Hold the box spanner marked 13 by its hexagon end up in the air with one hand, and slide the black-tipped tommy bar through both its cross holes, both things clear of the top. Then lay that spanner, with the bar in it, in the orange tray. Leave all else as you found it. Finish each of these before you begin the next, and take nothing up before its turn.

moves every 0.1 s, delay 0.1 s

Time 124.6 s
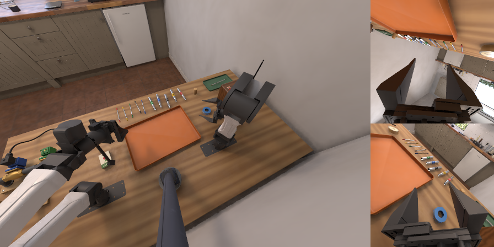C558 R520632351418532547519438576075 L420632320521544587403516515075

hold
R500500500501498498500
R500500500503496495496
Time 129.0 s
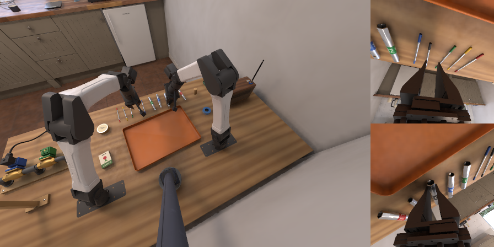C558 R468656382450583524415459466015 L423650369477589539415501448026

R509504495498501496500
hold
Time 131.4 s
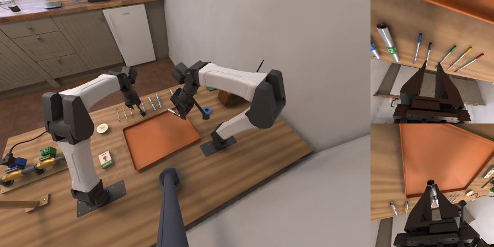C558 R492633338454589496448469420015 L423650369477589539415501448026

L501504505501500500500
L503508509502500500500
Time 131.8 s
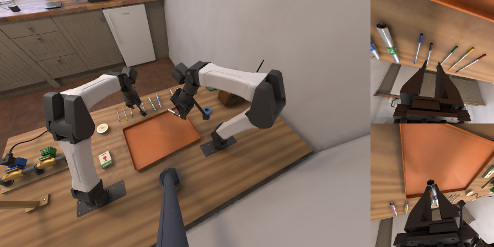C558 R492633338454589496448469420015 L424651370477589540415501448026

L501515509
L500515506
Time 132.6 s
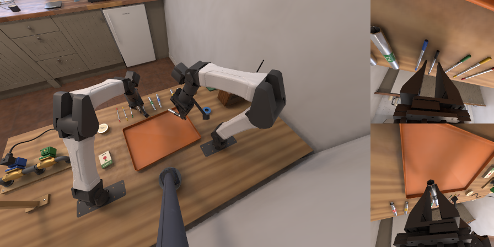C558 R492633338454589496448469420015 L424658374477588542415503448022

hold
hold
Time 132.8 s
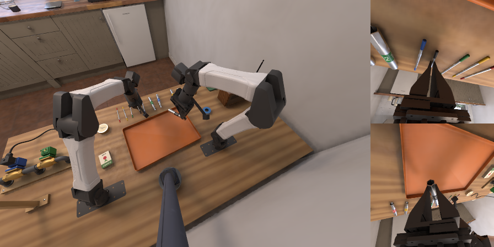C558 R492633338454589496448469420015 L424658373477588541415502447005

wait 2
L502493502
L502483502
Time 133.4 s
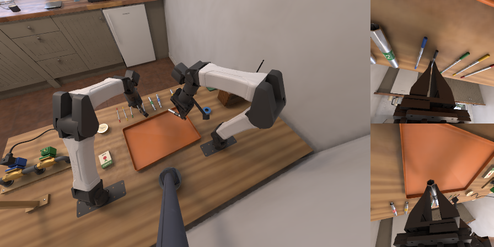C558 R492633338454589496448469420015 L424655374477588542415502447005

L506458493500505497500
L510459485500509495500
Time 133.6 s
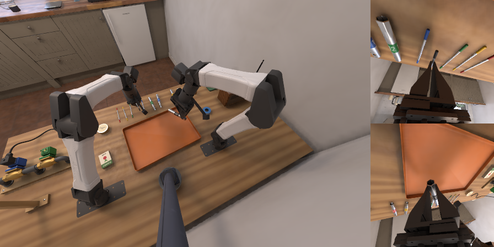C558 R492633338454589496448469420015 L424647374478588542415503448005

L516470478500514492500
L519483472500517490500
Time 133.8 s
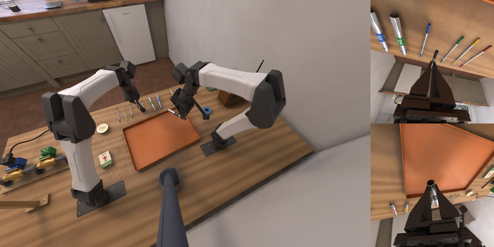C558 R492633338454589496448469420015 L426640371484589543412506454005

L521493469500519489500
L522495468501520489500
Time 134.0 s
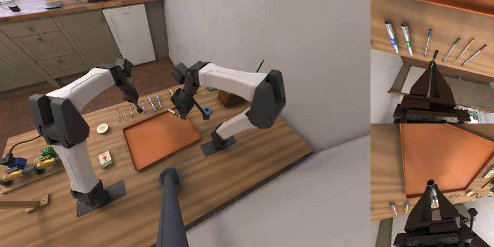C558 R492633338454589496448469420015 L430638365495590544408512464005

L522495469501520489500
L522495469501520489500
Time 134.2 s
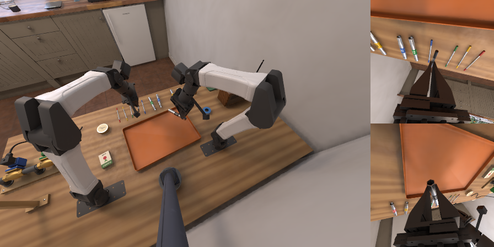C558 R492633338454589496448469420015 L434637359506590544405519476005

L522496469501520489500
L521496468500520489500
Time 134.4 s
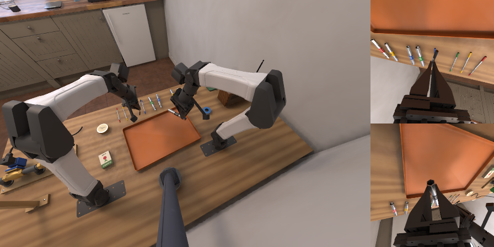C558 R492633338454589496448469420015 L438637354518589543404526488005

L521495468500520489500
L521495468501520489500
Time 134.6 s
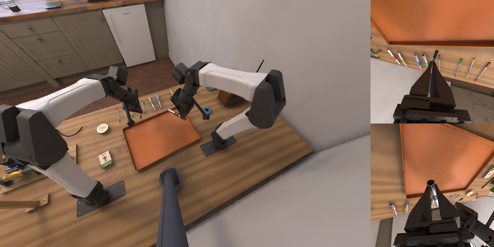C558 R492633338454589496448469420015 L442636347529587539405532499005

L522495469501520488500
L522496468501520488500
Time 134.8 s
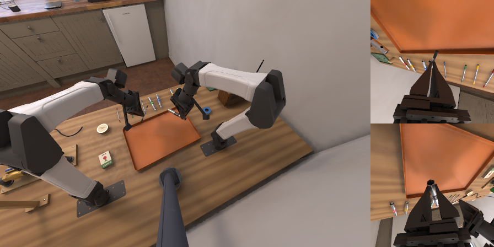C558 R492633338454589496448469420015 L446635341540585535408539511005

L522495469501520488500
L522495468501520489500
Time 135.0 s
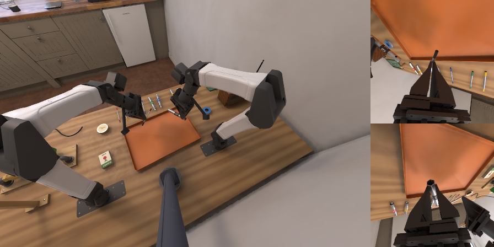C558 R492633338454589496448469420015 L450635335550581529414545522005

L522494469501519489500
L521495471500519489500
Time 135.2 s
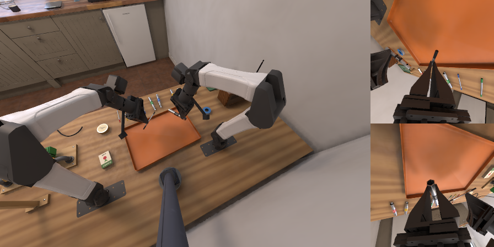C558 R492633338454589496448469420015 L454634330559577523421551533005

L523496483500515491500
L524497497500511493500
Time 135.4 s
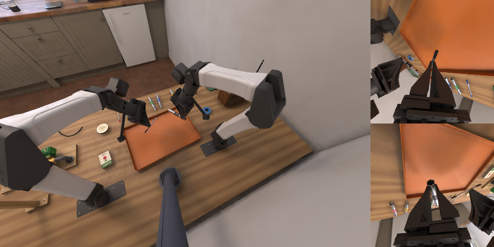C558 R492633338454589496448469420015 L458633325566573516428556542005

L520498507500507496500
L514499511
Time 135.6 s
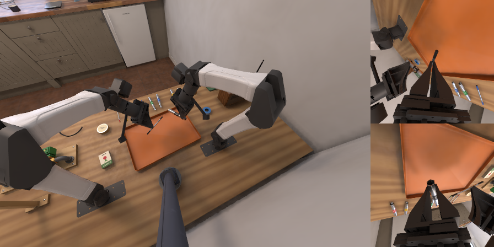C558 R492633338454589496448469420015 L462633325570571512433559545005

L508499508
hold
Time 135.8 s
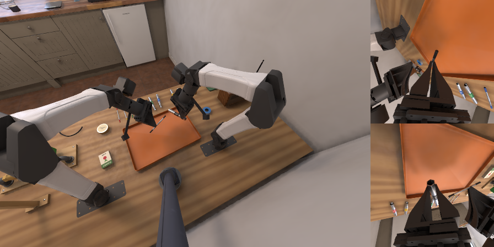C558 R492633338454589496448469420015 L464633327570570511434559547005

hold
hold
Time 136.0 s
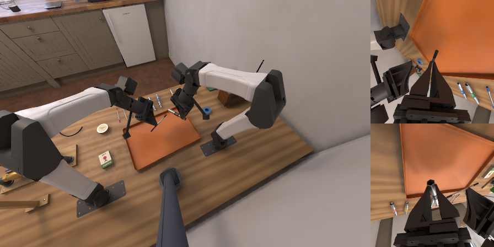C558 R492633338454589496448469420015 L464633328570570511434559547005

L503500500500501499500
L506501501501502499500
L508501503
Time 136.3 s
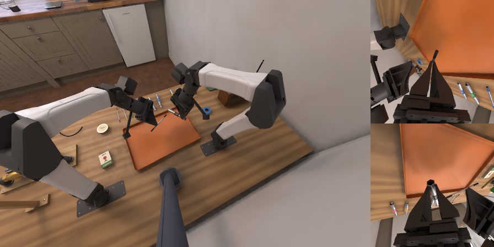C558 R492633338454589496448469420015 L465633328570570510434559547005

L508500504501502499500
L506500506
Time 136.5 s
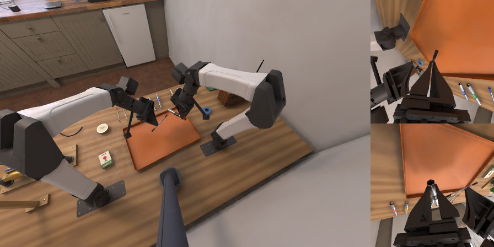C558 R492633338454589496448469420015 L466633328571570510435559548005

L505500507
L504500505
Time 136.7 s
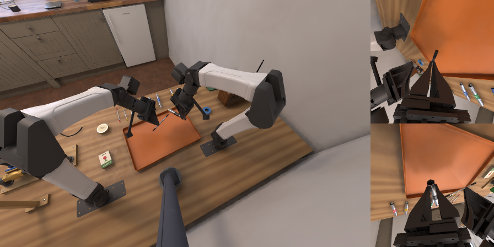C558 R492633338454589496448469420015 L467633329571570510435559549005

L503499504
hold
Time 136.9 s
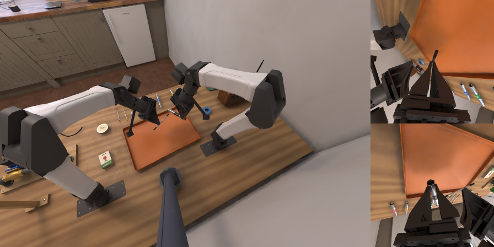C558 R492633338454589496448469420015 L467633330571570510435559549005

L502500501
hold
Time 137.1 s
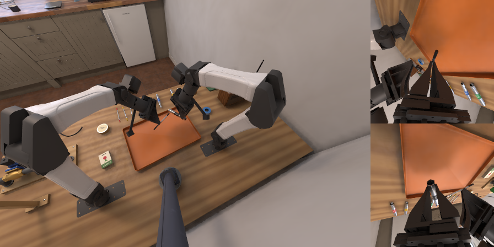C558 R492633338454589496448469420015 L468633331571570510436559549005

hold
L502499501
L503499503
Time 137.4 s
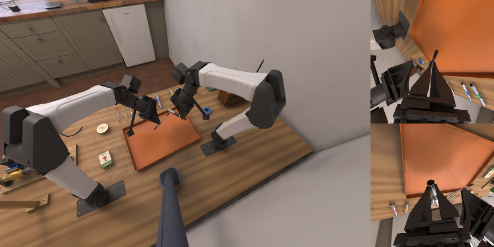C558 R492633338454589496448469420015 L468633331571570510436559549005

L503499504
L503499503
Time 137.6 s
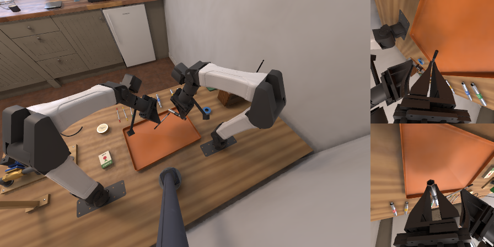C558 R492633338454589496448469420015 L468633332571570510436558550005

L503500502
hold
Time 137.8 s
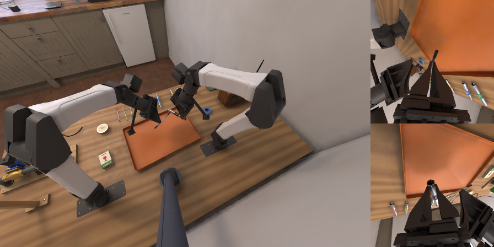C558 R492633338454589496448469420015 L469633332571570510436558550005

L502500501
L503500501
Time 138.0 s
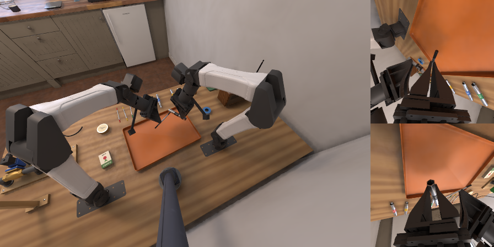C558 R492633338454589496448469420015 L469633332571570510436558550005

L503501501
L503501502
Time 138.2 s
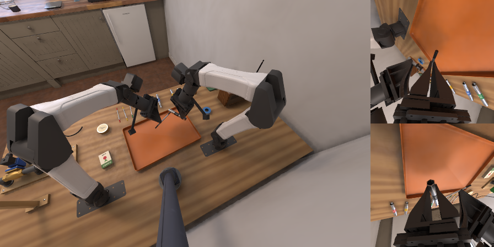C558 R493633338454589496448469420015 L469633333571570510436559549005

L503500503
L503499504
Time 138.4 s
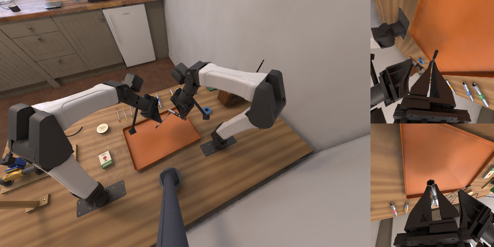C558 R493633338454589496448469420015 L470633333571570510436559550005

hold
hold
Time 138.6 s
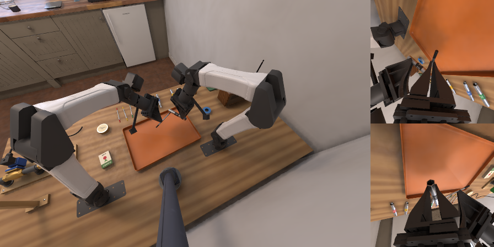C558 R493633338454589496448469420015 L470633334571570510436559550005

hold
L502499502
L503499503
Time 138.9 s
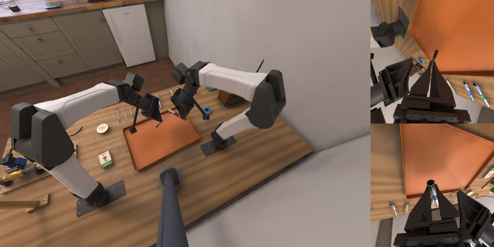C558 R493633338454589496448469420015 L470633334571570510436559550005

L504499505
L505499506
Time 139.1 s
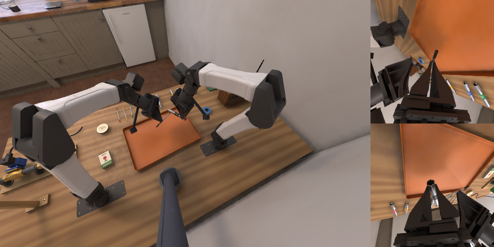C558 R492633338454589496448469420015 L470633334571570510436559549005

L506499508
L508500510
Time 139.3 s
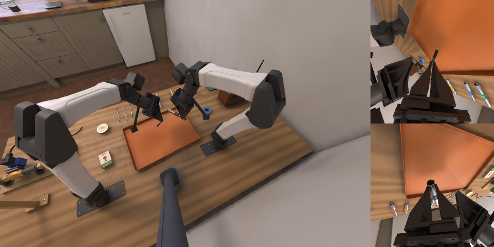C558 R492633338454589496448469420015 L471633335571570509436559549005

L510500514
L511500515
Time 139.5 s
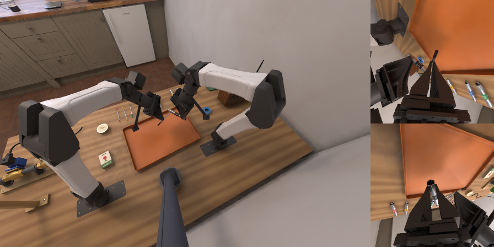C558 R493633338454589496448469420015 L473633337571570510436559549005

L512500516
L512501515
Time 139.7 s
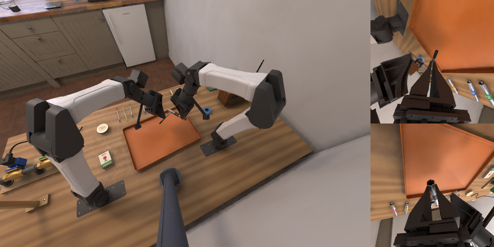C558 R492633338454589496448469420015 L475633340571569510436559550005

L510501513
L507501510
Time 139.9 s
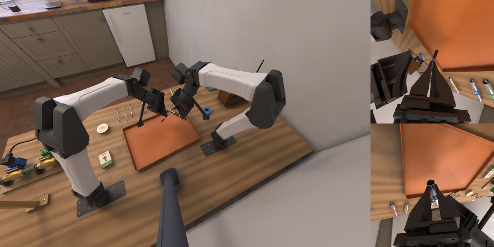C558 R493633338454589496448469420015 L477633343571569510436559550005

L505501506
hold
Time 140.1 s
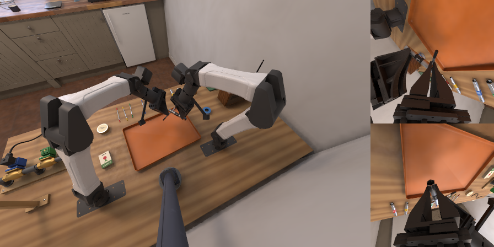C558 R493633338454589496448469420015 L478633345572569510436559550005

hold
hold
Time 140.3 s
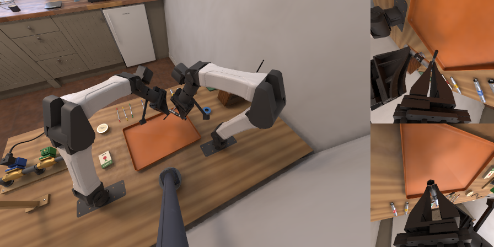C558 R493633338454589496448469420015 L478633345572569510436559550005

L500501500500500500525
hold
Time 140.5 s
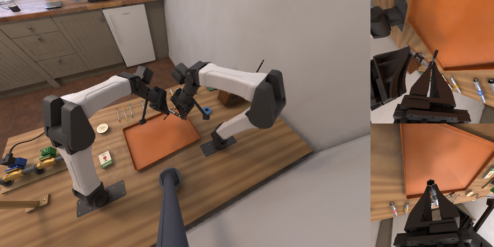C558 R493633338454589496448469420015 L478633345572569510436559550018

hold
hold
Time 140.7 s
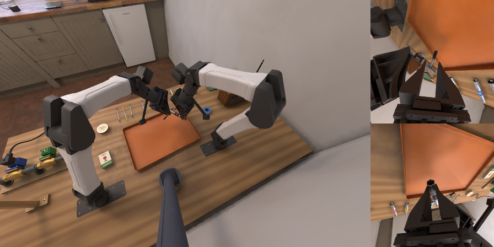C558 R493633338454589496448469420015 L478633345572569510436559550030

L498499500
L493495498
L487490494
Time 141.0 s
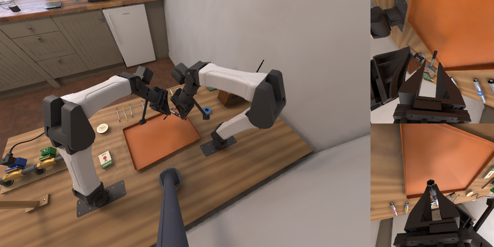C558 R493633338454589496448469420015 L478633345571569510436559549030

L481484491500500501500
L475482487501499502500
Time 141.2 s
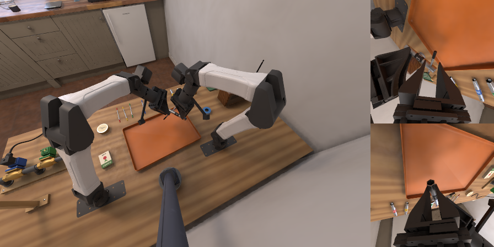C558 R493633338454589496448469420015 L475631344571569510436559549030

L469482481502497505500
L463485476504495509500
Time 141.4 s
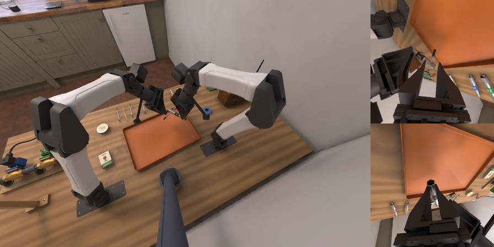C558 R493633338454589496448469420015 L470628342570570511434557549030

L460488473505493512500
L458489471506492513500
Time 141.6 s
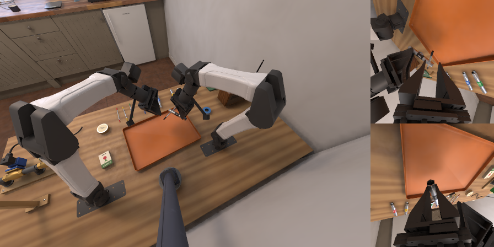C558 R493633338454589496448469420015 L461624336563575517428550548030

L456489469506492513500
L460490471505493512500
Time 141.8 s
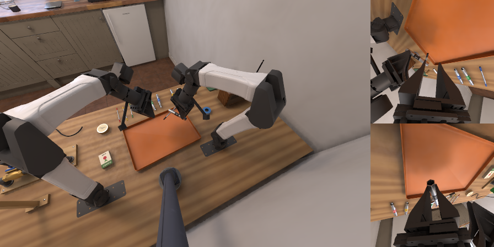C558 R493633338454589496448469420015 L456623331558579522423544546030

L467492476504495510500
L478495484503496507500
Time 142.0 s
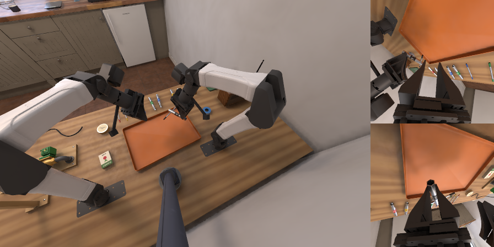C558 R493633338454589496448469420015 L449621326551582526418537543030

hold
L495500497
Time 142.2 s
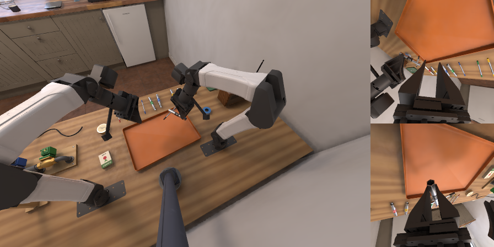C558 R493633338454589496448469420015 L445620324547583529416533542030

L498500499500500501500
hold
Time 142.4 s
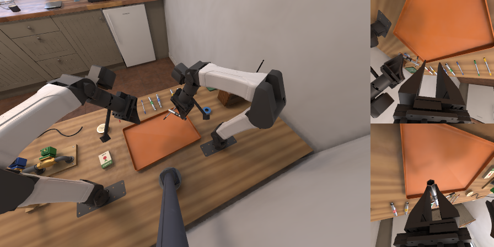C558 R493633338454589496448469420015 L445620323547583529415533542030

hold
R494507495501499502500
R490515491 L499500499
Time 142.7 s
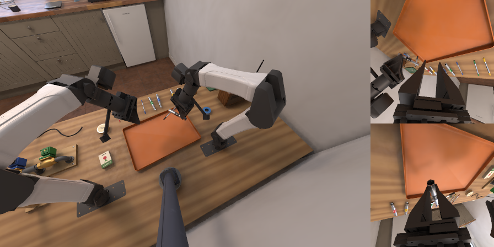C558 R493633337454589496448469420015 L445620323547584529415533542030

R487525487502499503500
R486531487503500503500
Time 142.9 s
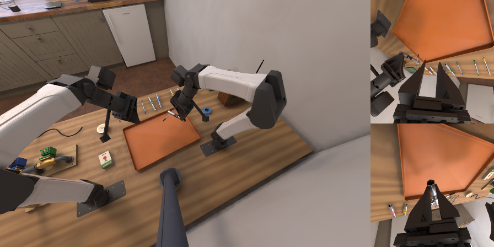C558 R491637335454589496449469420015 L445620323547584529415533542030

R488533490
R492532495
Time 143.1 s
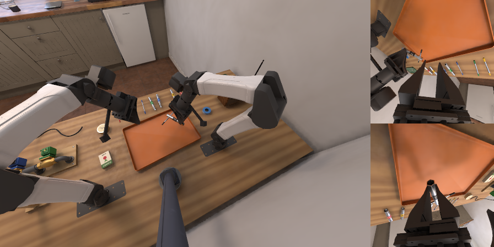C558 R489643332452588497449470419015 L445620323547584529415533542030

R495528498
R497525500
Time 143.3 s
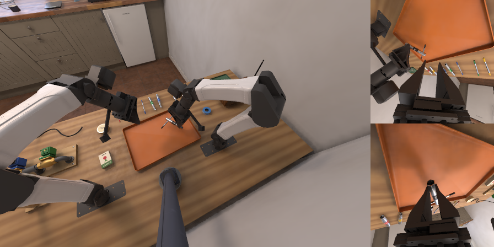C558 R488649332452588497450470419015 L445620323547584529415533542030

R497520501
R498515501
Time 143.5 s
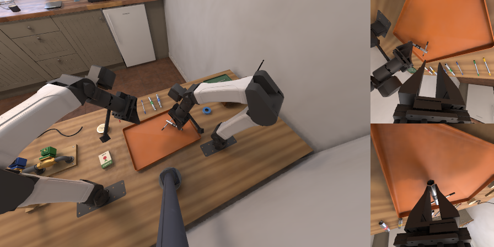C558 R487653331452588497450470419015 L445620323547584529415533542030

R498510501
R499507501
